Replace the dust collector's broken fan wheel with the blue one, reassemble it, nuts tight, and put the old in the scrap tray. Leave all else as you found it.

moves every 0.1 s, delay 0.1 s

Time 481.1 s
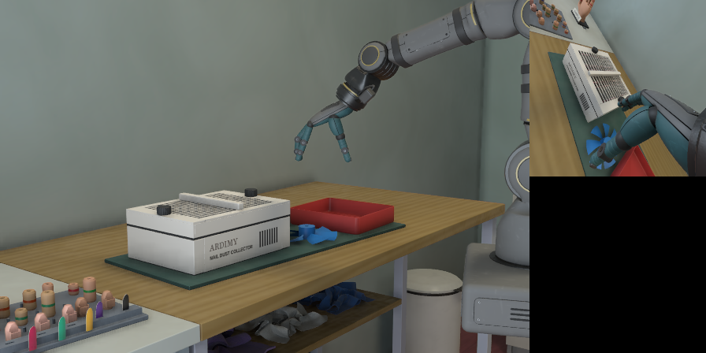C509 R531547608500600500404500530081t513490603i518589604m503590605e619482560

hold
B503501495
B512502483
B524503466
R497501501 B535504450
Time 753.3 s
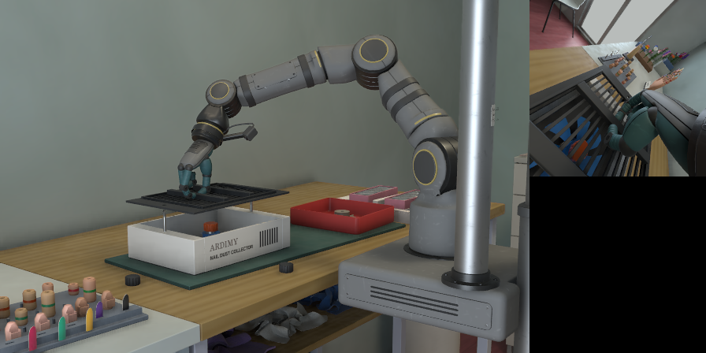C509 R467566598500600501439500421004t516526591i516548592m505538553e557501614

R501501500
R500502501501501500500
R499504501
R499504500
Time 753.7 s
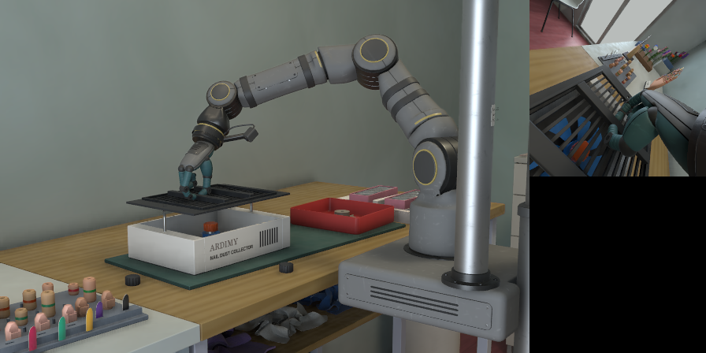C509 R468567598500600501438500422004t516526591i516548592m505538553e557501614

hold
R501500499
R502499499
R502499500
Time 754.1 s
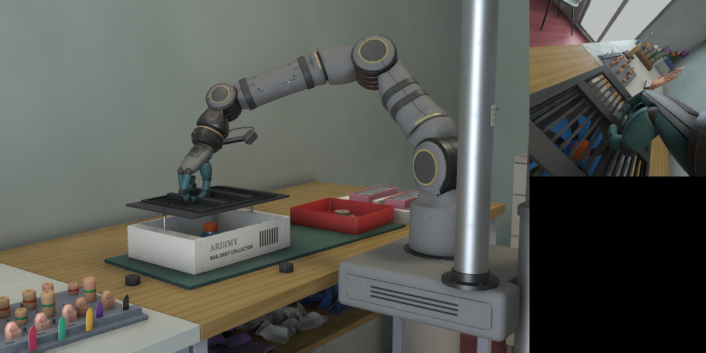C509 R467568598500600501438501422004t516526591i516548592m505538553e557501614

R502499501
hold
R501499502
R500499502
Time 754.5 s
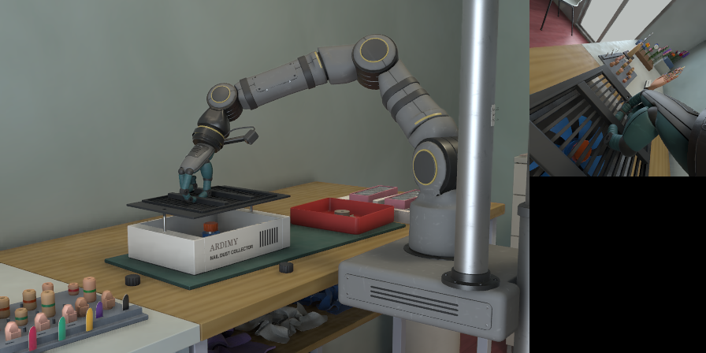C509 R468568598500600501438501422004t516526591i516548592m505538553e557501614

hold
hold
R500500500
R500502500
R500504500
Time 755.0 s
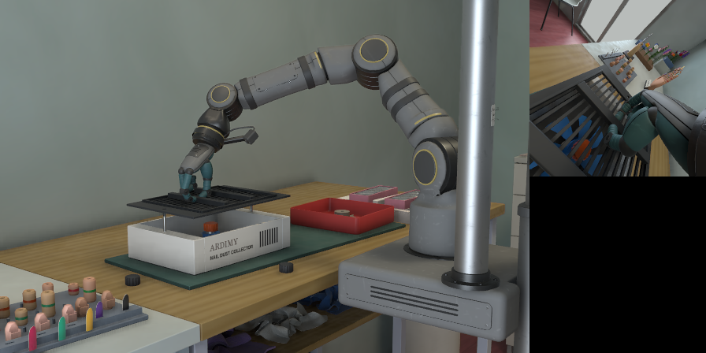C509 R468568598500600501438501422004t516526591i516548592m505538553e557501614

R500504500
hold
hold
hold
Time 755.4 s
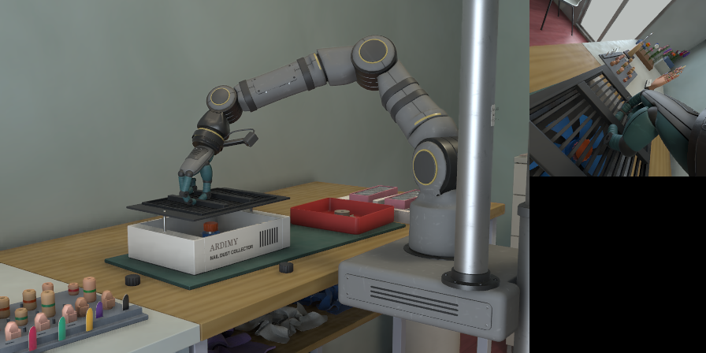C509 R467569598500600501438501422004t516526591i516548592m505538553e557501614

hold
Rt500521486i504480486
hold
hold
R501504500
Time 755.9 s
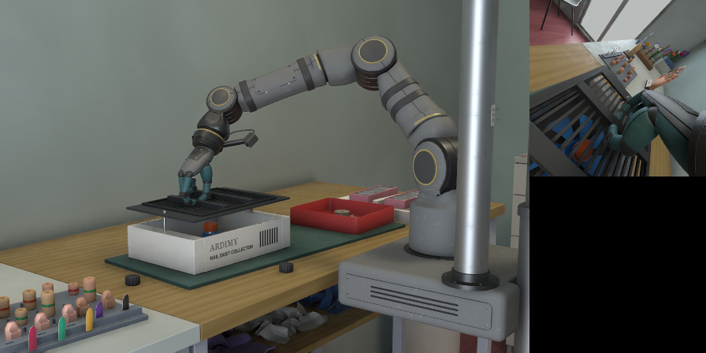C509 R467569598500600501438501422004t515526591i516548592m505538553e557501614

R501510500
R501515501
R500517501
R500516501
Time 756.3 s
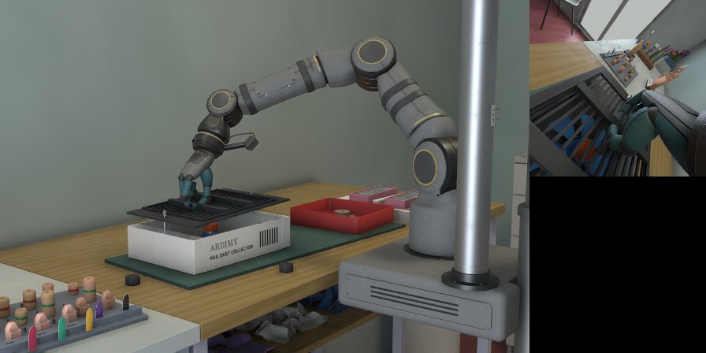C509 R468572598500600501437501422004t515526591i516548593m505538553e556502615

R500514500
R500511500i504480484
R500509500
hold
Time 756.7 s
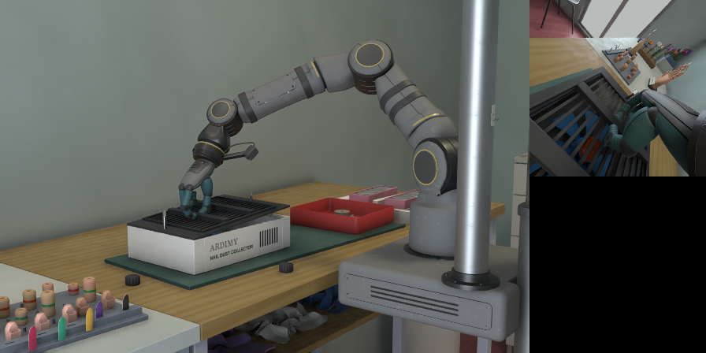C509 R468576598500600501438501422004t515526591i515548593m505538553e555504616

hold
hold
R501500501
hold
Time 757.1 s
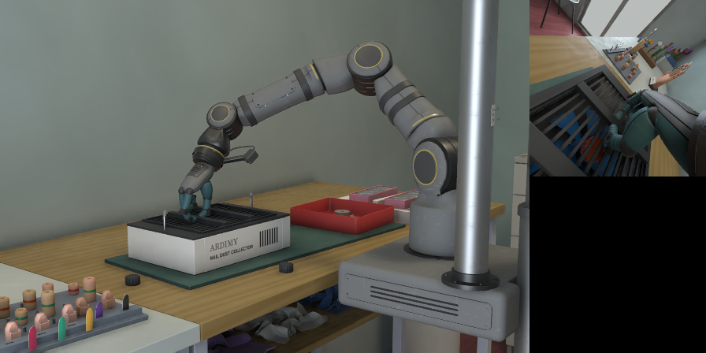C509 R468578598500600501437501422004t515526591i516548593m505538553e555504616

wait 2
Rt500516489i503484489
R500500500500501500500t500506497i501494497
R500500500500500500500t500499500i500501500
Rt500498500
Rt500498500i500502500
Rt500498500i500502500
Rt500495499i499507499m500500501
R500498501t499492500i499510499m500499505
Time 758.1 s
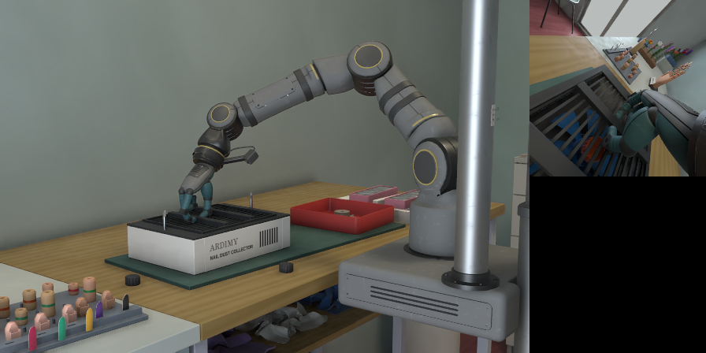C509 R468578598500600501437501422008t515523592i516550593m505538553e555504616

R500493501t499496499i499508499m500498506
R501487501499500500500t499500500m500499506
R501481501i499501500m500500505
R501479501t500502500
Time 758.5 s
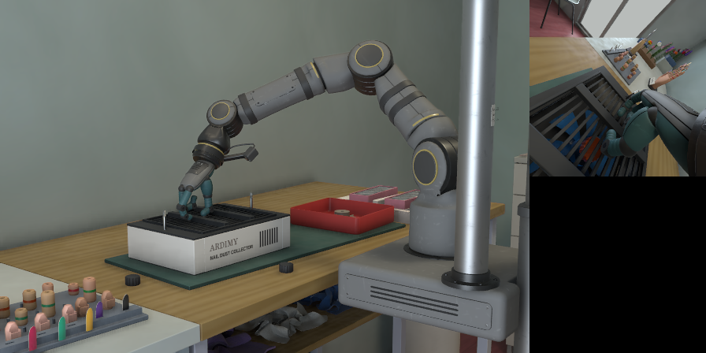C509 R468576598500600501438501422016t514518591i515559592m505536559e555504616

R500480500
R500484500
hold
hold
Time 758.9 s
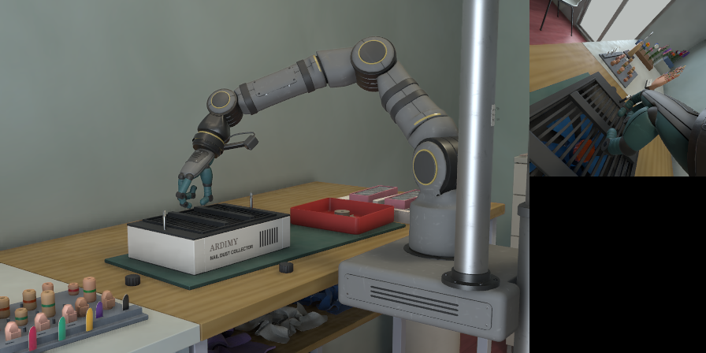C509 R468570598500600500438500422015t514520591i514559592m505537562e557502615

hold
R500499501
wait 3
Rt500498503i500503504m500500504
Rt500490510i500512511m499504519
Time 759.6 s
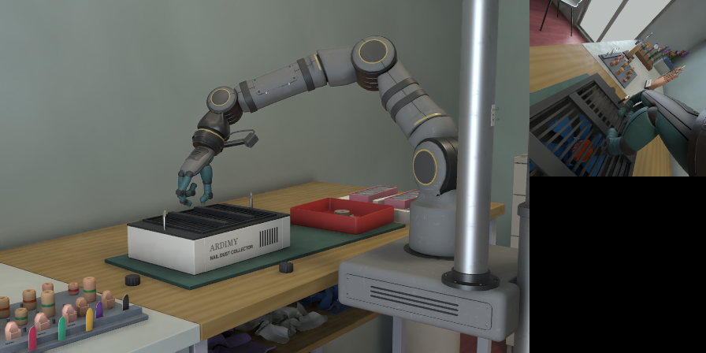C509 R468570598500600500438500422015t514520591i514559592m505536562e557502615

Rt499479513i501523512m498524537
Rt500475509i503523508m498544537
Rt499480503i504517502m499547523
Rm500530506
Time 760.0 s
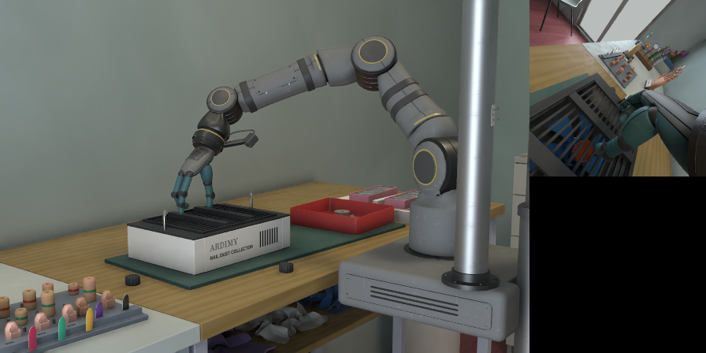C509 R468570598500600500438500422065t514498604i515585605m503566603e557502615

Rt499495499m500516500
hold
hold
hold
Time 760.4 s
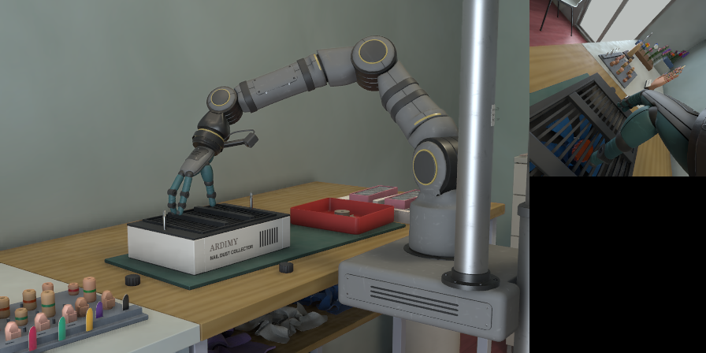C509 R468570598500600500438500422081t513490603i517587605m503590605e557502615

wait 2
R501491500t500509501i500495500m500494500
R502483502i500489500m500488500
R508475507499503500500t500508501m500488500
R516472515499506500500t500506500m500495500
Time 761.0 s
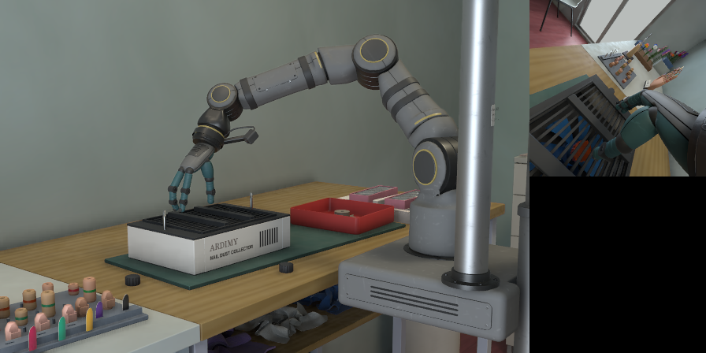C509 R468567598500600500437500422070t513498604i517579607m503581605e557501614

R529478527500511500500m500497500
R542488537500514499500t500511500i500496500m500496500
R551498545500518499500t500501500i500500501m500499500
R556504549500519499500
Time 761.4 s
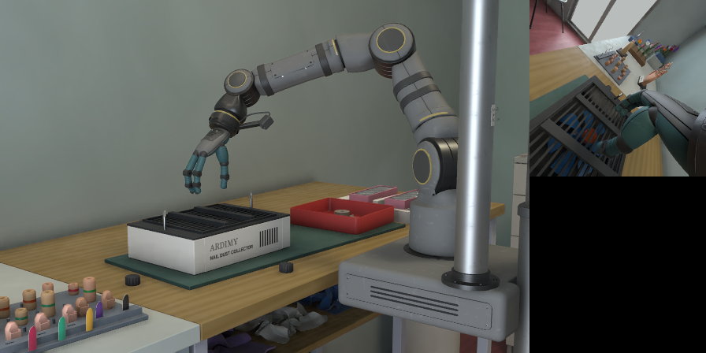C509 R476561606500600500429500429057t513505604i517575605m503576605e565496612

R558507551500521500500i500502500e545482484
R559508551500521500500
R560509551500521500500
R560509550500521499500
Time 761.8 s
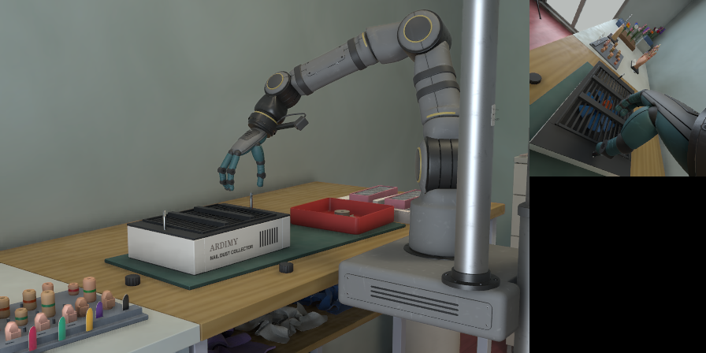C509 R494563621499600500416499446061t513503604i517576605m503577605e579490607

R561509549500521499500
R561508549500521499500
R562508548500521499500
R562508547500521499500
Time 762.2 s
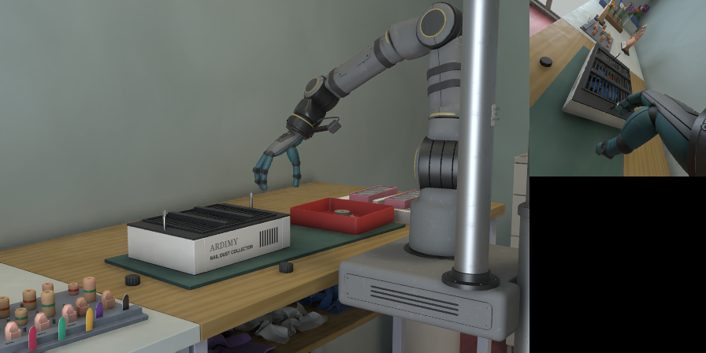C509 R512565635500600500406500465061t513503604i517576605m503577605e588486600

R563508546500521500500
R563508545500521500500
R564508544500521500500
R565508542500521499500
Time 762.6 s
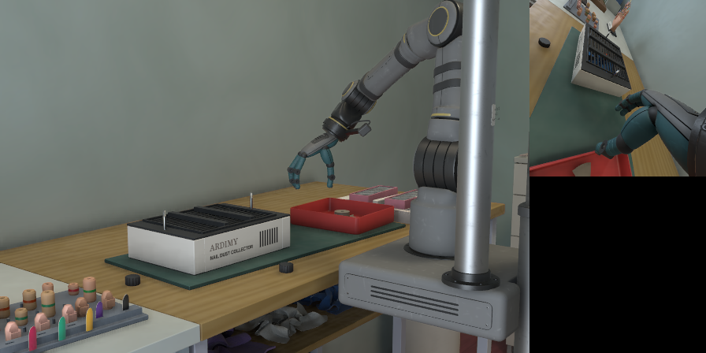C509 R531568649499600500401499487061t513503604i517576605m503577605e591485596

R565508541500521499500
R566508541500521499500
R566508540500521499500
R567509540500521500500
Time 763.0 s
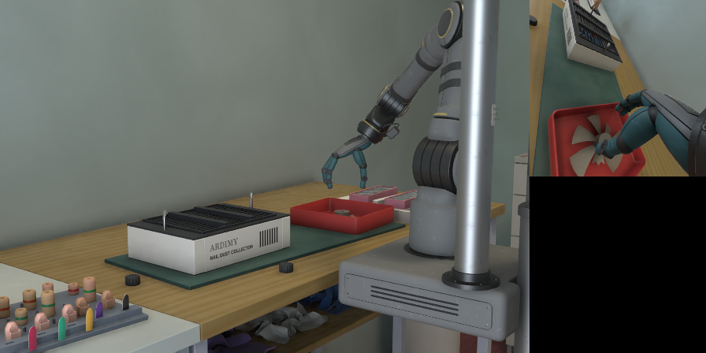C509 R551570661500600500400500509061t513503604i517576605m503577605e596486596

R567509538500521499500
R568509538500521500500
R568508537500521499500
R569508536500521499500e527515511
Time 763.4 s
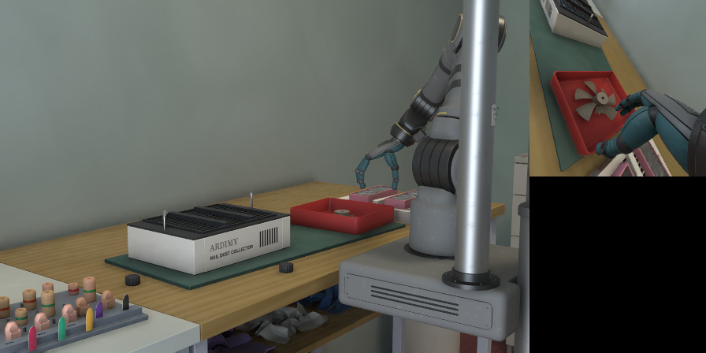C509 R572573673500600500405500530061t513503604i517576605m503577605e603488599

R569508536500521499500e526516512
R569509535500521499500
R565508533500519500500
R559508529501517500500
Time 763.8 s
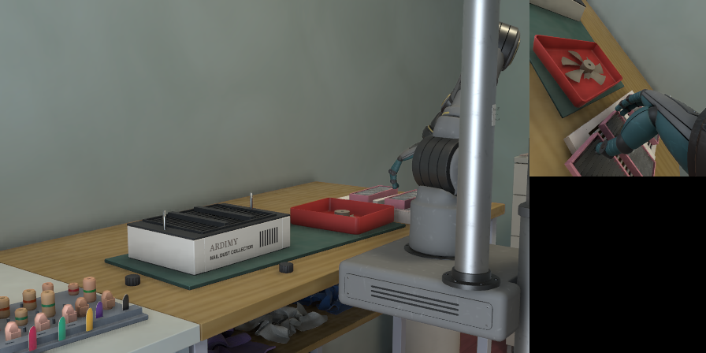C509 R593575683500600499413500550061t513503604i517576605m503577605e611493603

R547506523501514499500
R535504518501511499500
R521502511
R511501506
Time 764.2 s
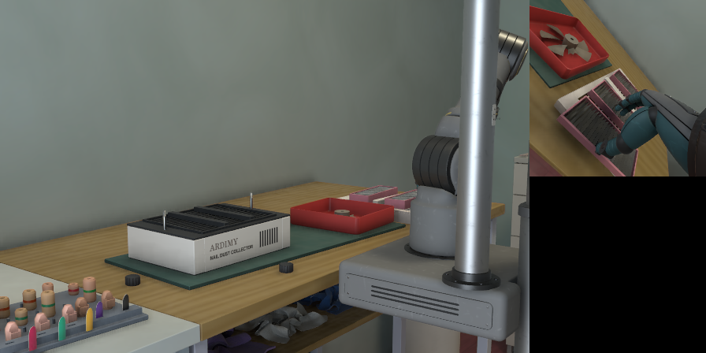C509 R607577690500600500422500562061t513503604i517576605m503577605e616498606

hold
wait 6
R498500500
hold
hold
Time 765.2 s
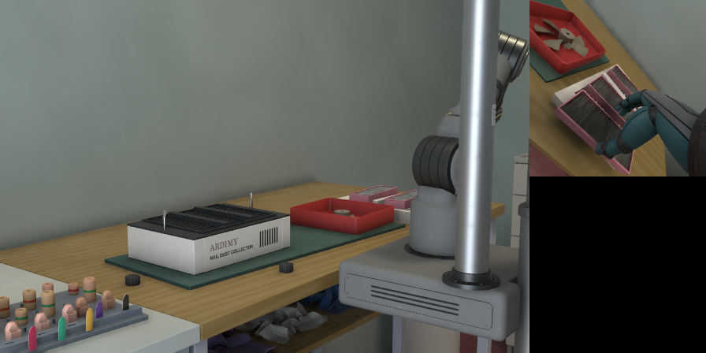C509 R609577691500600500423500564061t513503604i517576605m503577605e617499607

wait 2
R499505500
R499510500
R499516500
R499517501
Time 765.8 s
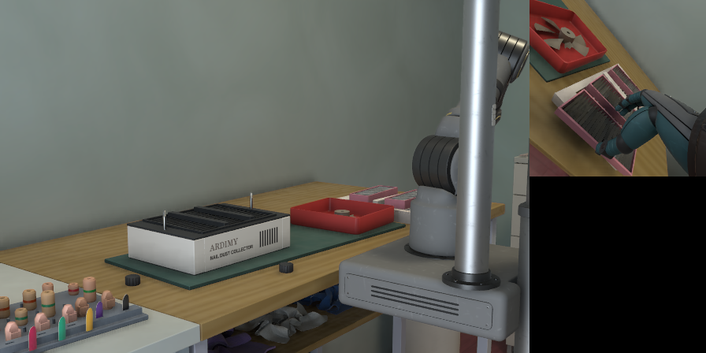C509 R609579691500600500423500564061t513503604i517576605m503577605e617499607

R499516501
R499512500
R499508500
hold
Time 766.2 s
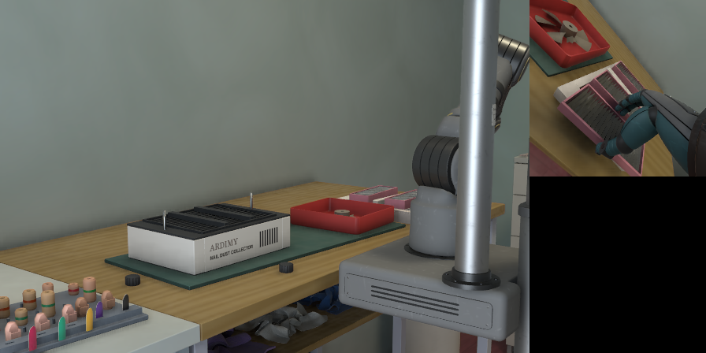C509 R609584691500600500423500564061t513503604i517576605m503577605e618501608

hold
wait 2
R500500500500501500500t500503500i500497500m500497500
Rt500506500i500495500m500495500
Ri500495500m500495500
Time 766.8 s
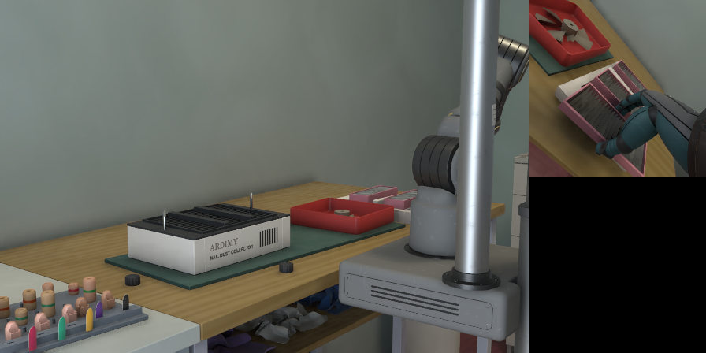C509 R609584691500600500423500564061t513503604i517576605m503576605e618501608

Rt500505500i500495500m500495500
Rt500501500i500499500m501500500
Rt500507500i500496500m500499500
Rt500514499i500492500m500497500
Rt501518498i500489499m500494499
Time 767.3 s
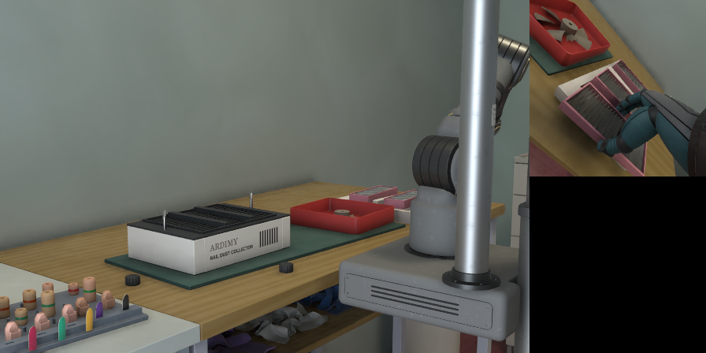C509 R609584691500600500423500564053t513507604i517572605m504573605e618501608

hold
Rt501517498i500488499m500493499
R499498501
R499491501
R498482500500499500500
R496470498500498500500
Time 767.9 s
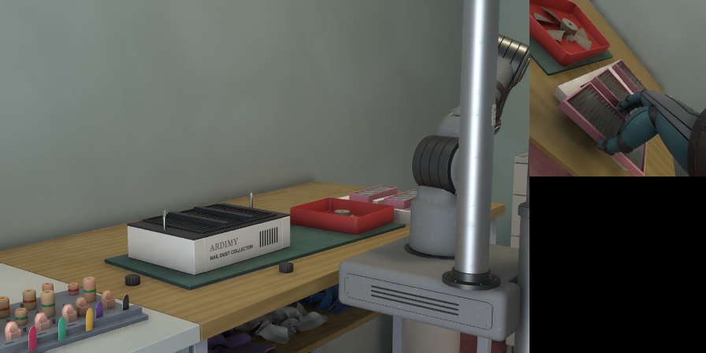C509 R609584691500600500423500564051t513508604i518571605m503572605e618501608

R491462496500497500500
R477461489499492500500
R462466482499487500500
R447475474500482500500
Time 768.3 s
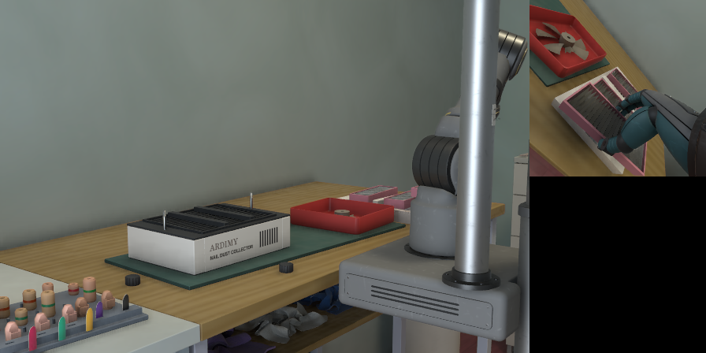C509 R607574690500600500422500562051t513508604i518571605m503572605e615497605

R438483469500479500500
R433488465500477500500
R431491464499476500500
R431491463499476500500
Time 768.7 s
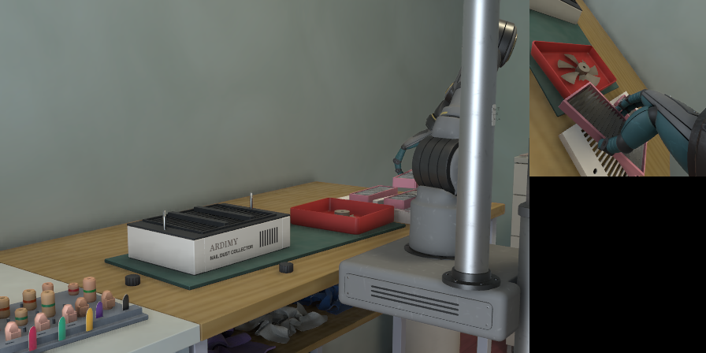C509 R590568682500600500411500545051t513508604i518571605m503572605e608491601

R431492463499476500500e479490488
R432491463500476500500
R433492462500476501500
R433492462500476501500
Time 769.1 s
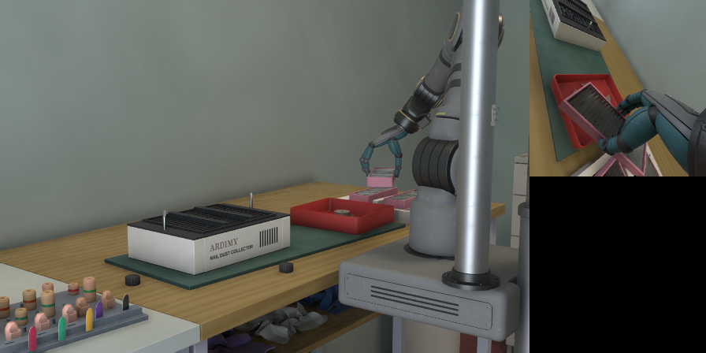C509 R569565671501600500402501522051t513508604i518571605m503572605e601487597

R433492461499476501500
R433492460499476500500
R434491459499476500500
R435491459500476500500
